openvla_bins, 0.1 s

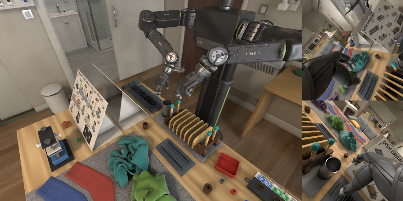R 72 -56 948, 2 76 65, -66 50 -56, 76, tips 12 -5 104, 20 83 105, 5 84 105, -8 34 53, -18 33 48. L 145 -24 676, 2 76 64, 98 -14 14, 29, tips 13 -19 104, 20 -60 105, 5 -60 105, -8 -34 55, -18 -33 50. Base. Camera 734, -2 -76 -65

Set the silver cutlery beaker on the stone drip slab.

125 120 130 128 123 123 243 128 128 128 128 128 128 128 128 128 128 128 129 128 128 128 128 128 128 128 128 128 91 128 128 128 128 128 128 128 128 128 128 128 128 128 128 128 128 128 128
